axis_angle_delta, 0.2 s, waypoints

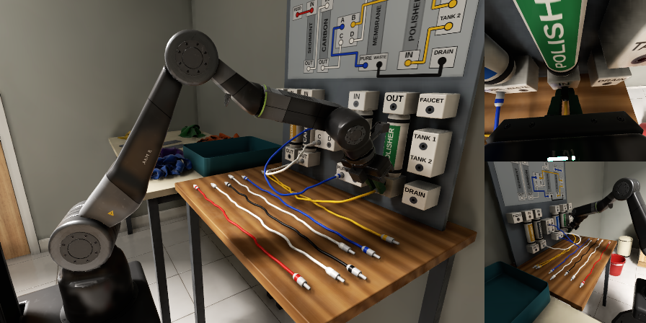R 745 -215 890, 64 0 -77, 0 -100 0, 12. Base. Camera 93 -628 1171, 47 83 -29, 87 -50 -1

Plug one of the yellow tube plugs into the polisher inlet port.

position: -0.1 0.0 0.0; rotation: 0.34 0.94 0.02 0.2; gripper: 0.0
base: 0.0 0.0 0.0
